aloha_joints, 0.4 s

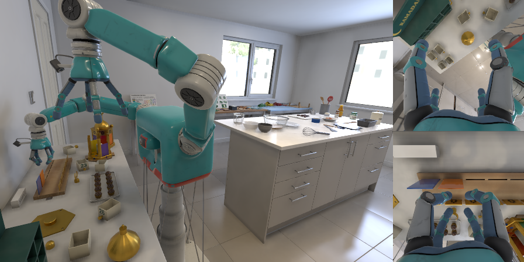R joints 92 59 -95 75 -74 77 -8, 557 -330 134, -1 0 -100, -78 -62 1, 36, tips 0 -25 123, 25 0 123, 0 25 123, -24 0 123. L joints 138 77 -95 88 -50 113 -47, 379 317 483, 0 0 -100, 0 -100 0, 126, tips 0 73 123, 73 0 123, 0 -73 123, -73 0 123. Torso joints 417. Base. Camera 433 845 577, -54 -80 -27, -83 55 4
[2.400, 1.340, -1.659, 1.537, -0.878, 1.979, -0.819, 1.00, 0.000, 0.073, 0.123, 0.073, 0.000, 0.123, 0.000, -0.073, 0.123, -0.073, 0.000, 0.123, 1.610, 1.031, -1.654, 1.304, -1.283, 1.342, -0.134, 0.29, 0.000, -0.025, 0.123, 0.025, 0.000, 0.123, 0.000, 0.025, 0.123, -0.024, 0.000, 0.123, 0.417, 0.000, 0.000, 0.000]

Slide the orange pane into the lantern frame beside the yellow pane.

[2.400, 1.340, -1.659, 1.536, -0.878, 1.980, -0.819, 1.00, 0.000, 0.073, 0.123, 0.073, 0.000, 0.123, 0.000, -0.073, 0.123, -0.073, 0.000, 0.123, 1.596, 0.952, -1.649, 1.227, -1.287, 1.333, -0.134, 0.29, 0.000, -0.025, 0.123, 0.025, 0.000, 0.123, 0.000, 0.025, 0.123, -0.024, 0.000, 0.123, 0.417, 0.000, 0.000, 0.000]
